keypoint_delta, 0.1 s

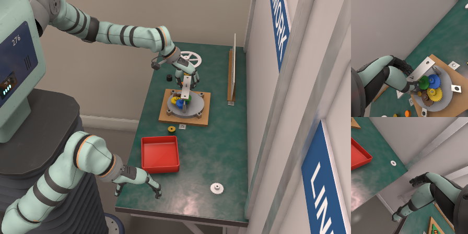R -90 765 513, 0 100 0, 100 0 3, 81, tips 13 -10 103, 18 89 104, 3 90 105. L 44 820 999, 0 100 0, -99 0 13, 23, tips 13 -22 104, 20 -58 105, 5 -57 106. Base. Camera 928, 0 70 72, 100 -1 0

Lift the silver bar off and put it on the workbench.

R500500500500500500500500500t500500500i500500500m500500500 L501474501515500497485500501t501490497i499505499m500507498 B500500500
